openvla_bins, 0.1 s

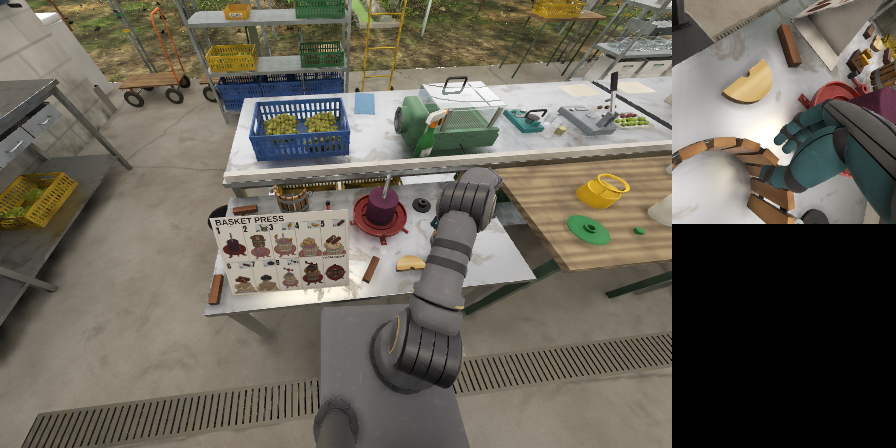R 395 12 815, 30 53 79, -95 23 20, 26, tips 13 20 104, 18 59 105, 4 59 105. Base. Camera 807, 0 -58 -82

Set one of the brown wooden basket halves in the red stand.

128 129 129 128 128 128 81 128 128 128 128 128 128 128 128 128 128 128 128
